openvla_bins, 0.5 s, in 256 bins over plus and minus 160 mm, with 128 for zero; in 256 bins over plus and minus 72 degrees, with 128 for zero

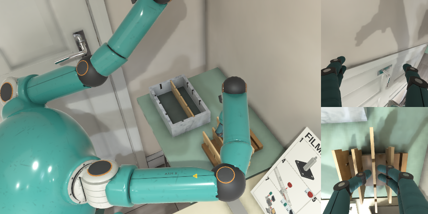R 244 96 1181, 11 65 76, 92 -36 18, 13, tips 0 -16 145, 12 14 146, -12 15 146. L -88 -337 1099, -39 -13 91, 30 92 26, 126, tips 0 75 145, 12 -74 147, -12 -74 147. Base. Camera 1047, -11 -64 -76

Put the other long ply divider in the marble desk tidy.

128 128 128 128 128 128 0 128 134 128 128 121 128 128 122 128 128 128 128 128 128 128 255 128 128 128 128 128 128 128 128 128 128 128 128
